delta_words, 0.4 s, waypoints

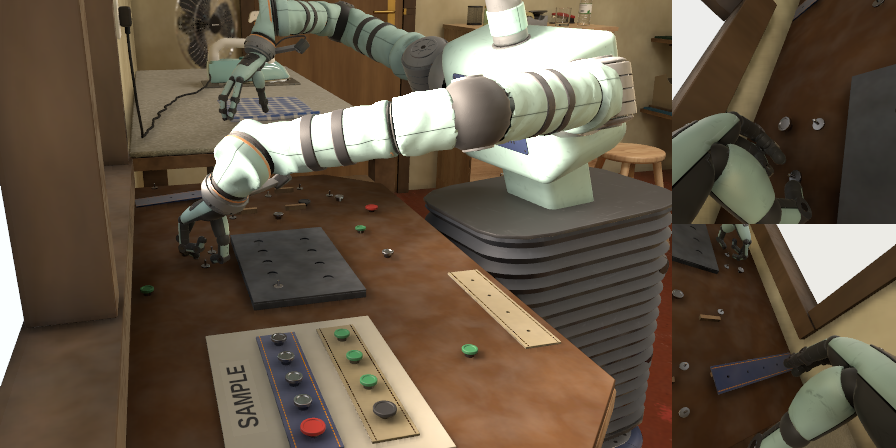R -176 242 1337, 0 100 0, -64 0 -77, 81, tips 13 -10 103, 18 89 104, 3 90 105. L -192 386 907, 0 100 0, 89 0 -46, 11, tips 14 -23 91, 14 -56 91, 6 -37 62. Base. Camera 406, 0 34 94, 100 0 0

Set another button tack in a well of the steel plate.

R right 0 tipaway 0t500500500 L down 10 away 1 open 1t501500500i500500500m500500500 B500500500
